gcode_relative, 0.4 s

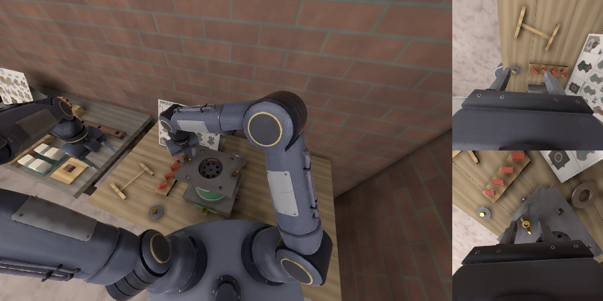R 422 138 1058, 5 3 -100, 47 -88 0, 46. L 400 449 1106, 0 0 -100, 92 -39 0, 72. Base. Camera 45 -4 1592, 60 -4 -80, -6 -100 0

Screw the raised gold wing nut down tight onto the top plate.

T1 G91 G1 X30.1 Y-10.4 Z1.0 A-1.3 B2.3 C0.0 S45.7
T2 G91 G1 X0.4 Y0.1 Z-0.2
